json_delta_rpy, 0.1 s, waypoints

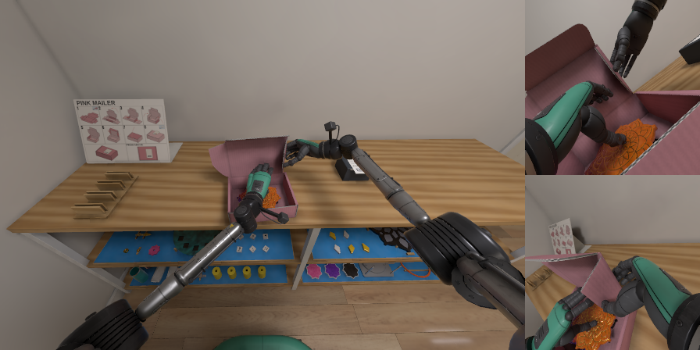R 648 -78 157, -20 82 -53, 97 24 2, 47, tips 14 16 124, 21 78 126, 4 78 125, -12 78 122, -27 80 109. L 603 -19 79, 71 -17 -68, -66 18 -73, 84, tips 13 1 123, 21 -99 126, 4 -98 126, -13 -99 122, -28 -99 105. Base. Head 0 37. Camera 120 0 548, 75 0 -67, 0 -100 0

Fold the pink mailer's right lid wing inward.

{"right": {"position": {"x": 2.2, "y": 1.1, "z": -2.3}, "rotation": {"roll": 0.0, "pitch": 0.1, "yaw": -0.1}, "grip": 0.48, "thumb": {"thumb_x": 2.0, "thumb_y": 2.0, "thumb_z": 0.0}, "index": {"index_x": 0.0, "index_y": -3.5, "index_z": 0.0}, "middle": {"middle_x": 0.0, "middle_y": -3.0, "middle_z": 0.0}, "ring": {"ring_x": 0.0, "ring_y": -2.6, "ring_z": 0.0}, "little": {"little_x": 0.0, "little_y": -3.0, "little_z": 0.0}}, "left": {"position": {"x": 2.2, "y": 0.5, "z": -11.1}, "rotation": {"roll": 0.0, "pitch": -0.1, "yaw": -0.1}, "grip": 1.00, "thumb": {"thumb_x": 4.2, "thumb_y": 15.2, "thumb_z": -3.0}, "index": {"index_x": -0.1, "index_y": 0.7, "index_z": -0.1}, "middle": {"middle_x": 0.0, "middle_y": -0.1, "middle_z": 0.0}, "ring": {"ring_x": -0.1, "ring_y": -1.1, "ring_z": 0.0}, "little": {"little_x": 0.0, "little_y": -0.4, "little_z": -0.4}}, "base": {"forward": -0.1, "left": -0.3, "turn_left": 0.0}, "head": {"pan": 0.1, "tilt": 0.0}}
